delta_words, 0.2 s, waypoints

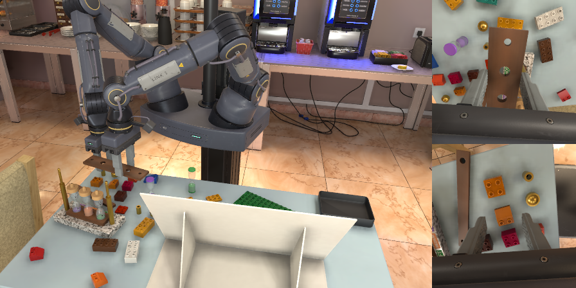R -364 653 1032, 0 100 0, 34 0 94, 49. L -240 541 837, -1 100 0, -39 0 -92, 44. Base. Camera 742, 1 48 88, 100 -3 0

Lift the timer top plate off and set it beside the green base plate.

R left 2 up 26 near 47 tipaway 0 L right 56 down 10 away 7 cw 1 close 10 B500500500
